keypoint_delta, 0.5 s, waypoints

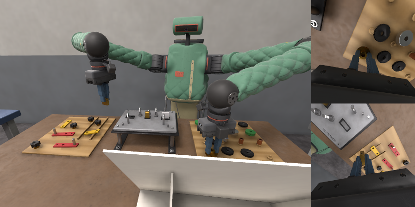R -215 213 581, 0 100 0, -51 0 -86, 11. L 197 353 422, 0 100 0, 98 0 17, 21. Camera 376, 0 38 92, 100 1 0

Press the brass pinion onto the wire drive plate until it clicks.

R599514487486501492513500506 L500501500480501496520501503
